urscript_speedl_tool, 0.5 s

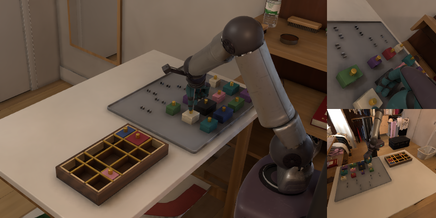R 154 804 1332, 0 100 -1, 27 1 96, 26, tips 15 26 124, 23 67 125, 6 67 125, -9 41 66, -21 39 59. Base. Camera 880, 3 53 85, 100 -6 0

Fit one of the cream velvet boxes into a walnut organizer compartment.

speedl(in_tool([0.000, -0.002, 0.014, -0.01, 0.01, 0.02]), a=5)
rq_move(202)
set_thumb([0.000, 0.011, 0.000])
set_index([0.000, -0.009, 0.000])
set_middle([0.000, -0.011, 0.000])
set_ring([0.000, 0.000, 0.000])
set_little([0.000, 0.000, 0.000])
set_base([0.000, 0.000, 0.000])
